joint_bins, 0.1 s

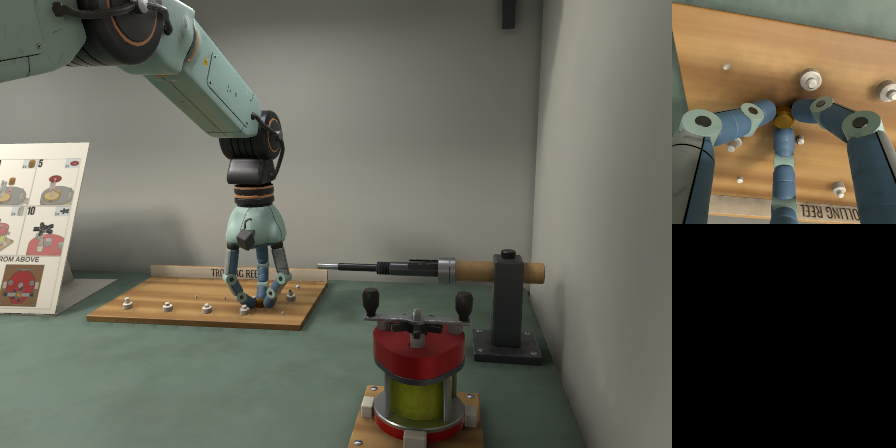R joints -11 61 48 -2 62 -75, 644 133 25, 1 0 -100, 5 100 0, 16, tips 0 -16 146, 14 8 147, -14 8 147. Torso joints 248. Base. Camera -31 -373 309, 86 47 -20, 47 -88 -3

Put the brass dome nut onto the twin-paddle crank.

128 128 128 128 128 128 1 128 128 128 128 128 128 128 128 128 128 128 128 128
